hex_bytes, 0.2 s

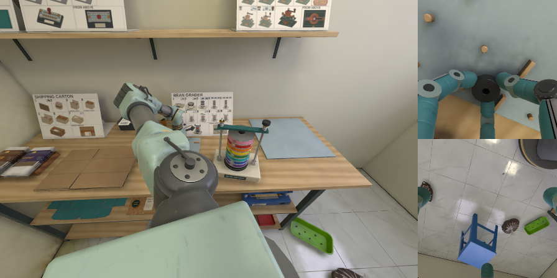R 395 326 -508, 1 100 0, 15 0 99, 140, tips 0 -79 146, 67 39 146, -68 39 147. L -178 619 637, 0 100 0, 86 0 -52, 27, tips 0 20 146, 19 -11 146, -20 -11 146. Base. Head 74 41. Camera 647, 0 66 76, 100 0 0

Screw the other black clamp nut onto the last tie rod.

80080080080080080004980080080080080080080080080080580C71D8017FC7ABE91800800800800800800800800800800800800800800
